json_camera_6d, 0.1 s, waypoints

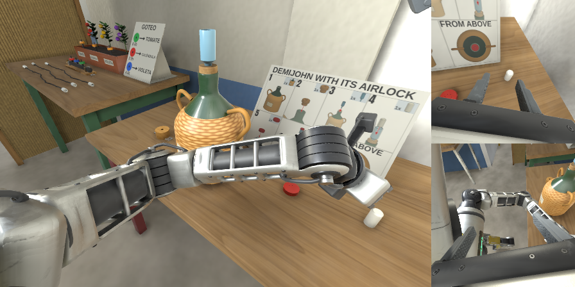R 83 -50 51, -71 32 62, 42 -51 75, 110. L 291 85 400, 70 35 62, 41 52 -75, 50. Base. Camera 431, 0 -83 -56
{"right": {"position": [0.083, -0.050, 0.051], "rotation": [-0.557, -0.798, -0.231, 0.424, -0.512, 0.747], "gripper": 0.110}, "left": {"position": [0.291, 0.085, 0.400], "rotation": [0.582, -0.783, -0.221, 0.409, 0.516, -0.753], "gripper": 0.050}, "base": [0.000, 0.000, 0.000]}

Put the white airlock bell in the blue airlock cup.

{"right": {"position": [0.083, -0.050, 0.052], "rotation": [-0.556, -0.798, -0.231, 0.424, -0.512, 0.748], "gripper": 0.110}, "left": {"position": [0.316, 0.111, 0.406], "rotation": [0.584, -0.773, -0.247, 0.376, 0.528, -0.761], "gripper": 0.050}, "base": [0.000, 0.000, 0.000]}
